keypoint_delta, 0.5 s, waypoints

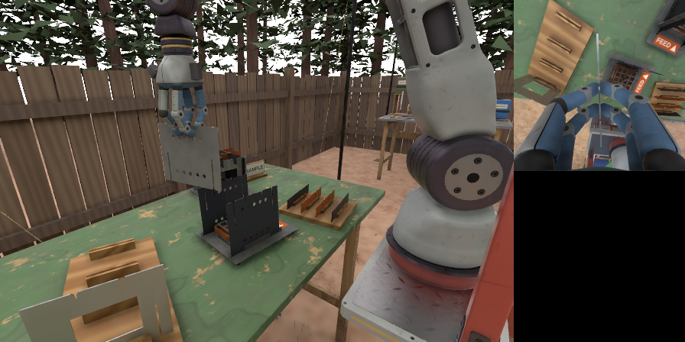R -156 92 560, 0 100 1, 48 -1 88, 0, tips 18 -5 145, 18 6 146, -18 6 145, -18 -5 145. Camera 414, -1 32 95, 100 2 0

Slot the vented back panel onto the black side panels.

R552512533497499502507499495t500524484i500464474m500466476r500535475
